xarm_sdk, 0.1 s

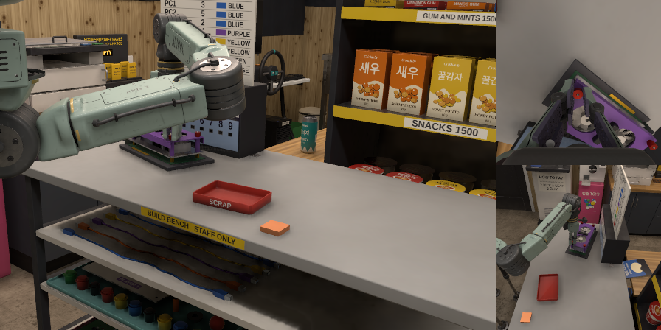R 685 156 91, 0 0 -100, -52 86 0, 13. Base. Camera -123 -876 400, 69 66 -29, 70 -72 4
arm.set_servo_cartesian([685.4, 155.9, 91.4, -180.0, 0.1, -148.8])
arm.set_gripper_position(95)
base.move(0.0, 0.0, 0.0)

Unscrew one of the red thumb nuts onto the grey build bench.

arm.set_servo_cartesian([685.4, 155.9, 91.3, -180.0, 0.1, -125.2])
arm.set_gripper_position(203)
base.move(0.1, 0.0, 0.0)
